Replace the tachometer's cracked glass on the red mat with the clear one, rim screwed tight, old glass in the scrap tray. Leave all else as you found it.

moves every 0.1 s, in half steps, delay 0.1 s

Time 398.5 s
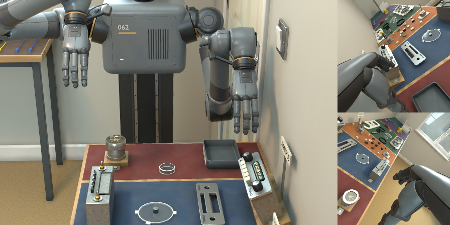C525 R442644611500600500501500400096t517487622i529606624m506607625r482607621e365630668 L549672596500600500498500600096t517513622i529394623m506393625r482393621e543696670

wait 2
Rr501490501
Rr504458495
Rr505437468
Rr504449448
Rr501477454
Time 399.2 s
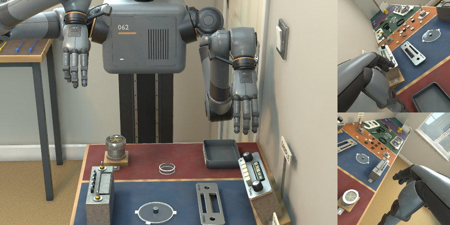C525 R442644611500600500501500400096t517487622i529606624m506607625r487551603e365630668 L549672596500600499498501600096t517513622i529394623m506393625r482393621e543696670

Rr500496476
Rr500500492
hold
hold
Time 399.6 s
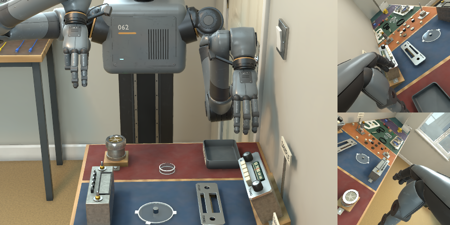C525 R442644611500600500501500400096t517487622i529606624m506607625r487540567e365630668 L549672596500600499498501600096t517513622i529394623m506393625r482393621e543696670

Lr501511502
Lr504542495
Lr505563468
Lr504552450
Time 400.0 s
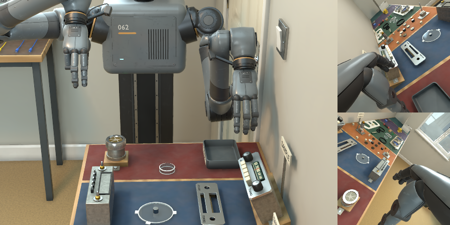C525 R442644611500600500501500400096t517487622i529606624m506607625r487540567e365630668 L549672596500600499498501600096t517513622i529394623m506393625r486437614e543696670

Lr501524456
hold
Lr500501493
Lr500499495
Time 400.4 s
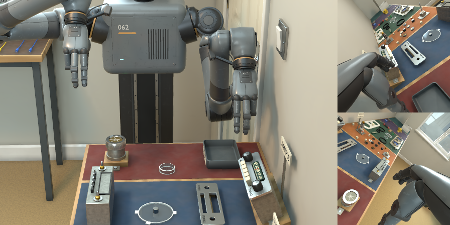C525 R442644611500600500501500400096t517487622i529606624m506607625r487540567e365630668 L549672596500600499498501600096t517513622i529394623m506393625r487461570e543696670

B500500494
B500500479
B500500460
R494500501 L496498499 B500500446
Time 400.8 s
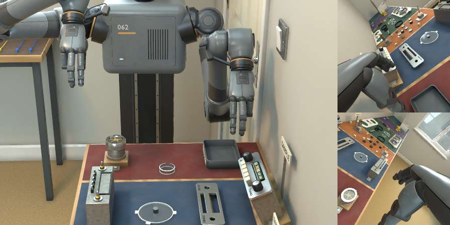C525 R436644614499600500496500400096t517487622i529606624m506607625r487540567e361630675 L542672593500600499504501600096t517513622i529394623m506393625r487460567e540696666

L493498500 B500500442
B500500449
B500500463
B500500483
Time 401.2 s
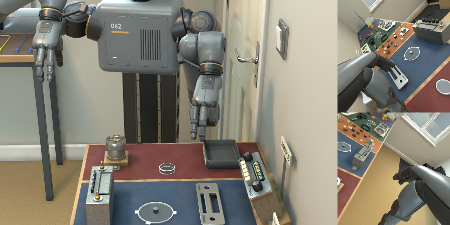C525 R417644622500600500481500402096t517487622i529606624m506607625r487540567e354629694 L519671585500600499519500598096t517513622i529394623m506393625r487460567e529696658

L506502499
R504500498 L506502499
hold
hold
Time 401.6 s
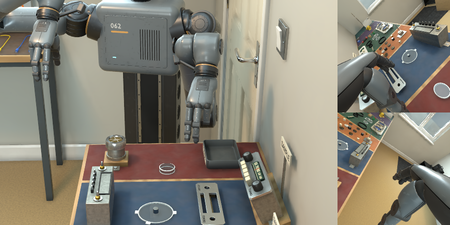C525 R417644622500600500480500402096t517487622i529606623m506607625r487540567e354630694 L519672584500600500520500598096t517513622i529394623m506393625r487460567e529696658

L499498502
hold
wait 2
R500492500e500494500 L500492500e500494500
R500478500e500478500 L500478500e500478500
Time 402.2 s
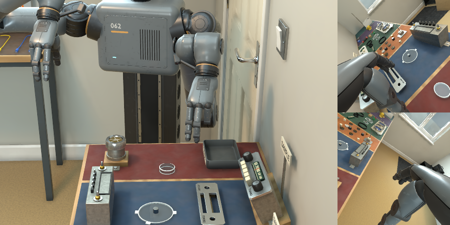C525 R417644622500600500480500402096t517487622i529606623m506607625r487540567e354629694 L519672585500600500519500598096t517513622i529394623m506393625r487460567e529696658

R500464500e500464500 L500464500e500464500
R502452501e501456498 L502452501e499456497
R501448503e501454498 L502448501e500452493
R500454500e501458498 L500454500e501456496
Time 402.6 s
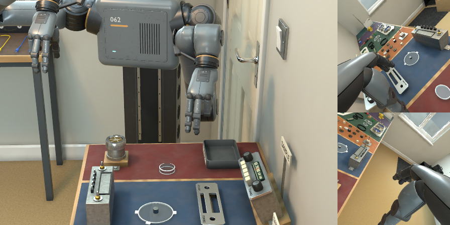C525 R417635622500600500480500402096t517487622i529606623m506607625r487540567e354620694 L519663585500600499520501598096t517513622i529394623m506393625r487460567e529687657

R498458499e500460500 L500458500e500460500
R500460500e500460500 L500460500e499460502
R500466500e499460502 L499466502e501464506
R500480500e498470503 L499480502e502474511
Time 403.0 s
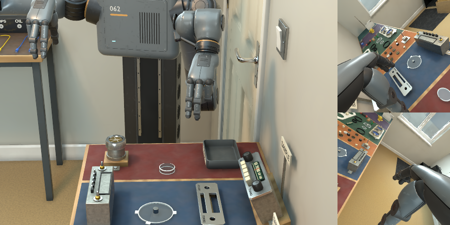C525 R417626622500600500480500402096t517487622i529606623m506607625r487540567e354611694 L519653585500600499520501598096t517513622i529394623m506393625r487460567e529678657

R500492500
L503500499
hold
hold
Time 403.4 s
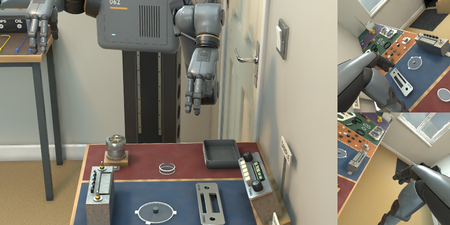C525 R417624622500600500480500402096t517487622i529606623m506607625r487540567e354610694 L519652585500600500520500598096t517513622i529394623m506393625r487460567e529677658

R502498501
R503500502500504500500t500505501i500496501m500495500
R506504499500512500500
R511508495500524500500t500507502i500496501m500495500
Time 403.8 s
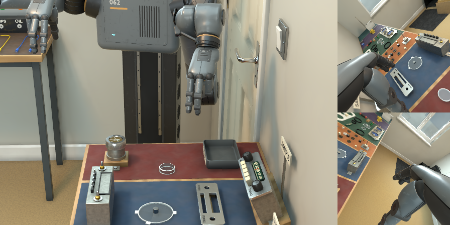C525 R417625622500600500478500402096t517489622i529603624m506604625r487540567e354609693 L519652585500600499520500598096t517513622i529394623m506393625r487460567e529677658

R518514495500538500500t500506501i500495500m500495500
R526520493500554500500m500495500e531472444 L500500500
R533526491500568500500t500502500e541450436
R536528490500578500500e558436428
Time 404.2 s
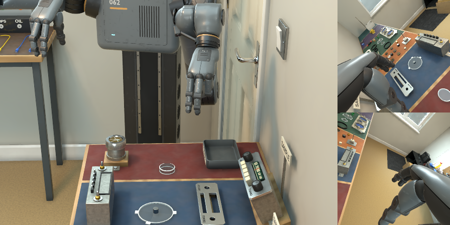C525 R422628621500600500447500415086t517495623i528597625m506598625r487540567e361604681 L519652585500600499520501598096t517513622i529394623m506393625r487460567e529676658

R537530489501582498500e569422433
R537532489503586499500t500496499i500499500e577412443
R534534489502588501500t500502501i500497501m500497500r500500499e587414450
R534536489499590502500t500501500i500500501m500501500r500500501e593436452
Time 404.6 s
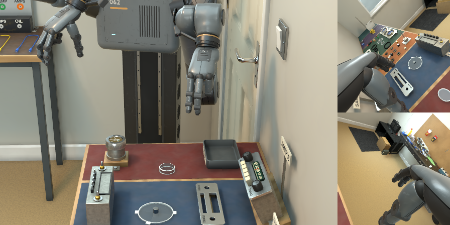C525 R429635618500600501407501463086t517494624i528597625m506597625r487540567e378586668 L519652585500600499519501598096t517513622i529394623m506393625r487460567e529677658

R534536489500590500500t500502500i500501500m500501500r500500501e588460455
R534540489500588500500e584474460 L498500499
R535542487500588500500e580482467
R535542487500588500500r500500499e576488474
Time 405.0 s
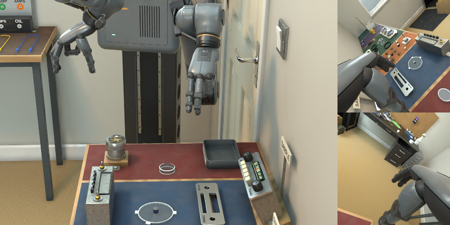C525 R437643616500600500404500529084t517497624i528597625m506598625r487540567e397580660 L519652585500600499520501598096t517513622i529394623m506393625r487460567e529676658

R536542490500588500500e568496478
R536544490499588497500e547516476
R536546490499588497500e524538475
R534550489499588497500
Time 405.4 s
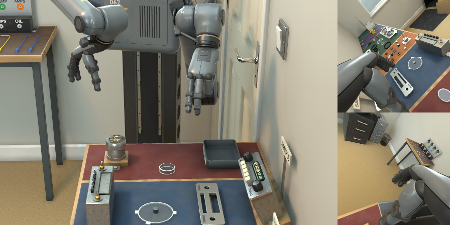C525 R445652613499600500443500582084t517496624i528597625m506598625r487540566e408583654 L519652585500600499520501598096t517513622i529394623m506393625r487460567e529676658

R534552489499590497500
R536552490501590498500
R536552490501588498500
R534554492499588497500
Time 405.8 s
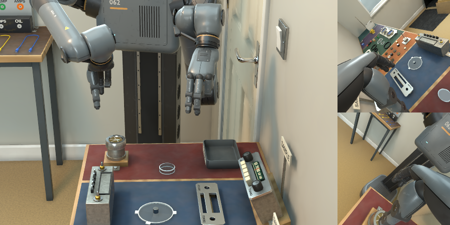C525 R453663610499600500506500600084t517496624i528597625m506598625r487540566e406594651 L519652585500600499520500598096t517513622i529394623m506393625r487460567e529677658

R534552492498586496500 L502498501
R532548492499578497500
R526540493499566497500 L499498502
R519530496499552497500
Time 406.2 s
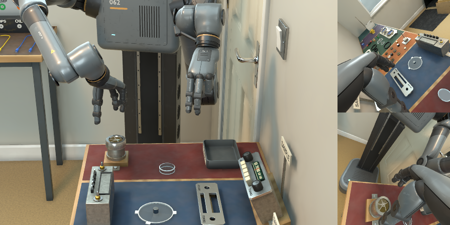C525 R460674608498600500563501578084t517496624i528597625m506598625r487540566e399599652 L519652585500600500520500598096t517513622i529394623m506393625r487460567e529676658

R514520497498534496500 L500500500
R509512501499520497500
R503506502
hold
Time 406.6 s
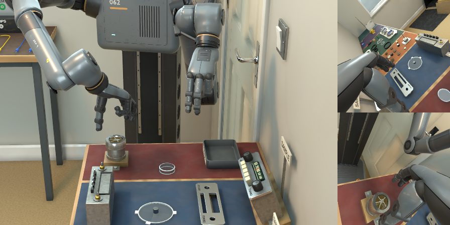C525 R463678608499600500579500561084t517496624i528597625m506598625r487540566e396601653 L519652585500600499520500598096t517513622i529394623m506393625r487460567e529676658

R500500500498500499500
hold
hold
R501508503t500503500i500496500m500496500
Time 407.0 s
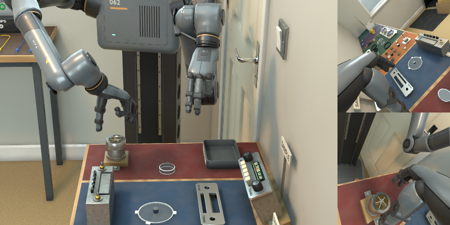C525 R463678608500600500579500561084t517496624i528597625m506598625r487540566e395601653 L519652585500600499520500598096t517513622i529394623m506393625r487460567e529676658

R502518501t500504500i500495500m500495500
R502530501i500495500m500495500
R499540502t500503500i500495500m500495500
R499542502t500503500i500495500m500495500
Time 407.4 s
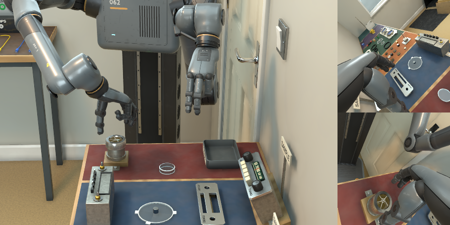C525 R463683608500600500579500561075t517500624i528592625m506593625r487540566e396604652 L519652585500600499520500598096t517513622i529394623m506393625r487460567e529676658

R500536500t500503500i500495500m500495500
R501532503t500503500i500495500m500495500
R501528503t500503500i500495500m500495500
R500520500t500503500i500495500m500495500
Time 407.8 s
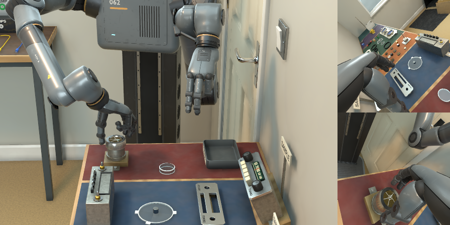C525 R463691608500600500579500561066t517504624i527586625m506586625r487540566e397609651 L519652585500600499520500598096t517513622i529394623m506393625r487460567e529676658

R498512499t499503500i500495500m500495500
R500504500500498500500t499503500i500495500m500495500
Rt500503500i500499500m500495500
R500500500500498500500t500503500i500501500m500501500
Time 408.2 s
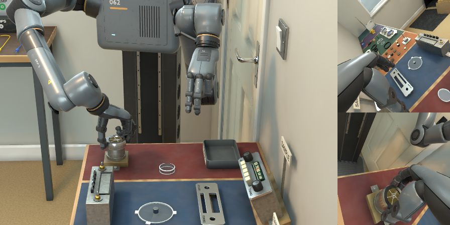C525 R463693608500600500579500562057t517507624i527581625m506581625r487540566e397610651 L519652585500600499520500598096t517513622i529394623m506393625r487460567e529676658

Rt500503500i500501500
Rt500504500
R500500500500498500500
Rt500505500i500497500m500497500
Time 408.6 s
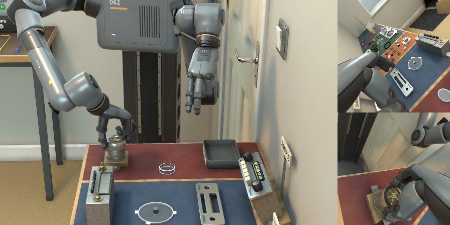C525 R463693608500600500578500562056t517510624i527582625m506583625r487540566e398610651 L519652585500600500520500598096t517513622i529394623m506393625r487460567e529676658

R500500500500498500500t501518498i499489499m500490498r500500498
R500500500500494500500t502532494i499483498m500484496r500500497
R500500500500486500500t503536491i499481497m500483495r500500497
R502500501500476500500t503537490i498479496m500481495r500500497
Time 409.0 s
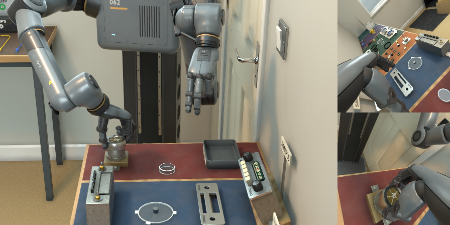C525 R463693608500600500576500565051t517512624i527580625m506580624r487540564e399610650 L519652585500600499520500598096t517513622i529394623m506393625r487460567e529676658

R502500501500462500500r500500497 L502500501
R501500503500432500500m500481495r500500497
R502500504499406502500t500537490r500500497
R503500502499394502500e596506483
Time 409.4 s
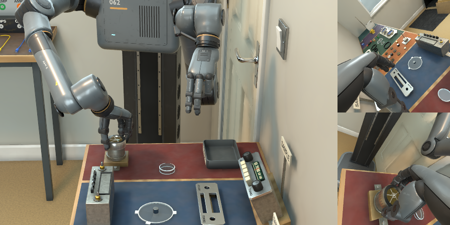C525 R463693608501600500545500589050t519512624i527580625m506579624r487540561e411613647 L519652585500600499520500598096t517513622i529394623m506393625r487460567e529676658

R502500501499392502500r500501497
R503500502499394502500 L499498502
R506500502499394502500
R506498502499392502500r500501499 L500500500
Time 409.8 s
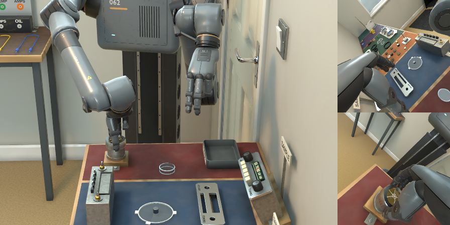C525 R463693608500600500468500595050t517512624i527579625m506579624r487541557e427612646 L519652585500600500520500598096t517513622i529394623m506393625r487460567e529677658

R506498502498392499500 L502500501
R506498502498392499500
R507498504498394499500
R507498504498394499500e494444508
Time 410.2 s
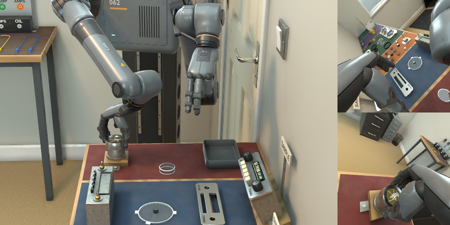C525 R462693607500600500410500543050t517512624i527580625m506579624r487542557e431601648 L519652585500600500520500598096t517513622i529394623m506393625r487460567e529677658

R507498504498392499500e484446509
R508498506498392499500e479442513
R508498506499394497500e477440516
R508498506501394498500
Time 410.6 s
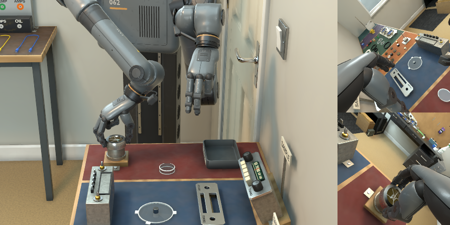C525 R462693607499600499406499465050t517513623i527580625m506580624r487542557e427589650 L519652585500600500520500598096t517513622i529394623m506393625r487460567e529676658

R507498507501394498500
R506496506499392497500
R504496508499392497500
R504496508499394497500
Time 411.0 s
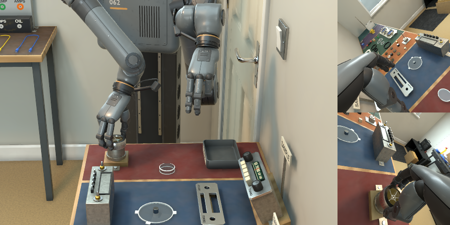C525 R463693607499600499459499409050t515513623i527580625m506580625r487542557e418579654 L519652585500600500520500598096t517513622i529394623m506393625r487460567e529677658

R503496507501398498500
R502496508501418498500e462480518
R502496508501444498500
R503496507502470497500
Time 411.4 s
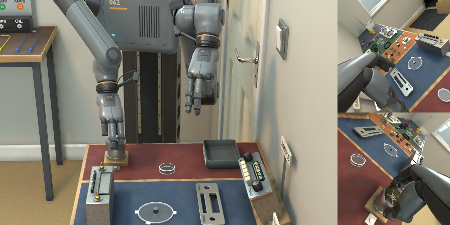C525 R463694607499600499524499403050t515513623i527580625m506580625r487542557e410576657 L519652585500600500520500598096t517513622i529394623m506393625r487460567e529677658

hold
Rt505536491r500501500 L499498502
hold
Rt504528495i499484498m500485497
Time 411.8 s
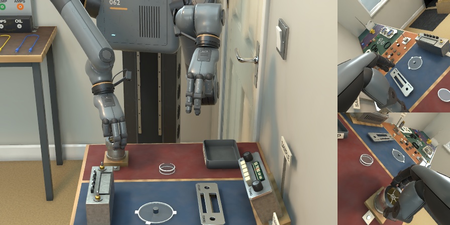C525 R463694607499600499533500405050t515513623i527580625m506580625r486543557e410576658 L519652584500600500520500598096t517513622i529394623m506393625r487460567e529676658

R503498507501502498500t501510499i500495499m500495499
R504498505t500499500i500501500m500501500r500499500
R502500504501502498500t500499500i500501500m500501500
R502500504501506498500t500499500i500501500m500501500
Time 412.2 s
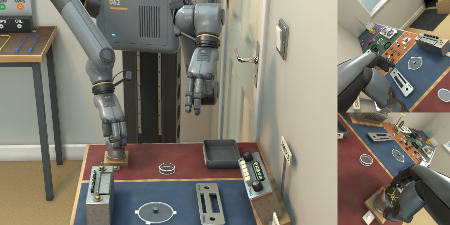C525 R463694607499600499532500405055t515511623i527582625m506582625r486542557e410576658 L519652585500600499520500598096t517513622i529394623m506393625r487460567e529676658

R502500504501518498500t500498500i500502500m500502500
R502500504501536498500t500494500i500505500m500505500r500500502
R502500501501566498500t501493500i501508500m500508500r500499505e529510488
R503500499502592501500t501496500i500505500m500507500r500499505
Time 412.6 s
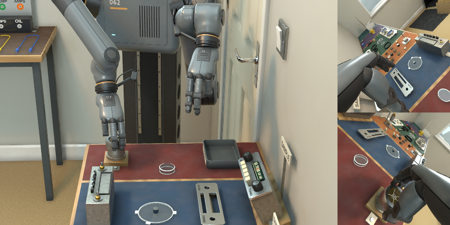C525 R463694608501600500503500400065t515506624i527587625m506588625r487542559e412577656 L519652585500600499520500598096t517513622i529394623m506393625r487460567e529676658

R503500499502604501500t501499500i500501500m500502500r500499506
R503500499502606501500t501501500i500498500m500497500r500499505
R501500498500606500500r500499504 L500500500
R500500500500608500500
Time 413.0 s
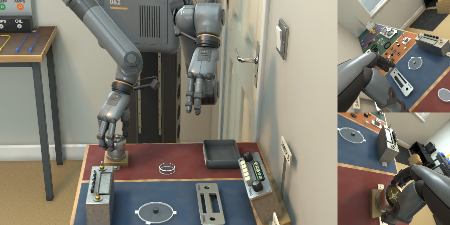C525 R463693608500600500432500427066t516505623i527588625m506589625r487540565e422584652 L519652585500600499520500598096t517513622i529394623m506393625r487460567e529676658

R499502502502608501500r500500501e542550485
R500500500502604501500
R499500497502604501500
R498500499500604500500
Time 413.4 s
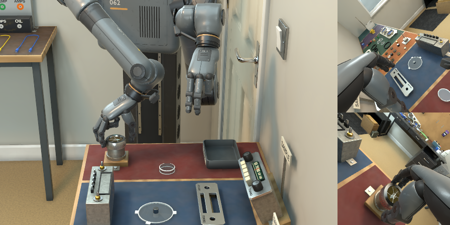C525 R463693608500600500400500500066t516506623i527588625m506588625r487540566e430596649 L519652585500600499520501598096t517513622i529394623m506393625r487460567e529677658

R497502501500604500500
R498502499501606498500
R498500499501606498500
R497500498500606500500
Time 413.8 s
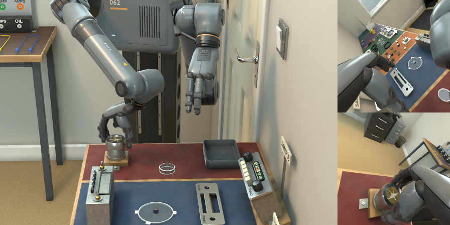C525 R464693608500600500430500571065t516506623i527588625m506588625r487540566e429610647 L519652585500600499520501598096t517513622i529394623m506393625r487460567e529677658

R496500499500604500500
R497500501500606500500e451526498
R498500499500606500500
R497500501500606500500
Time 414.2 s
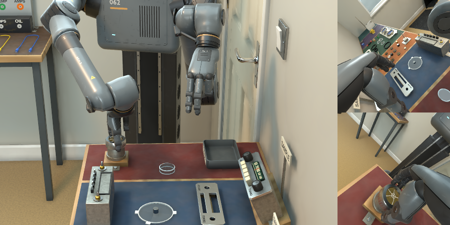C525 R463693608499600500502500600065t516506623i527588625m506588625r487540566e419616646 L519652585500600499520500598096t517513622i529394623m506393625r487460567e529676658

R497500501499606497500e406488511
R498498499499602497500
R500498500500580500500
R501498503498554499500
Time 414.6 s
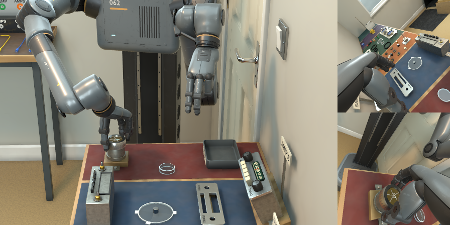C525 R463693608499600500568500574065t516506623i527588625m506588625r487540566e401614650 L519652585500600499520500598096t517513622i529394623m506393625r487460567e529677657

R503500502498528499500
hold
R500500500
hold
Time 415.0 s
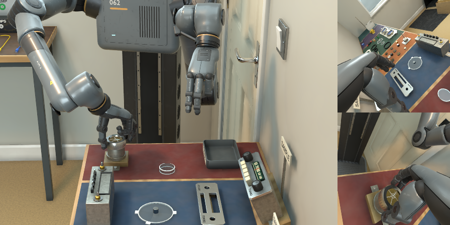C525 R463693608500600500576500565065t516506623i527588625m506588625r487540566e397613651 L519652585500600500520500598096t517513622i529394623m506393625r487460567e529677657

hold
hold
Rt500505500i500495500m500495500
R500500500500498500500
Rt500505500i500495500m500495500
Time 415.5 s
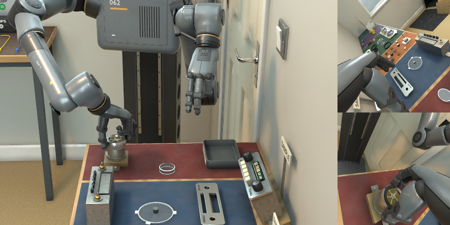C525 R463693608500600500576500565059t517509623i527584625m506584625r487540566e397613651 L519652585500600499520500598096t517513622i529394623m506393625r487460567e529677658

Rt500505500i500495500m500495500
R500500500500498500500t500499500i500495500m500495500
Ri500499500m500495500
Rt501507500i500497500m500497499
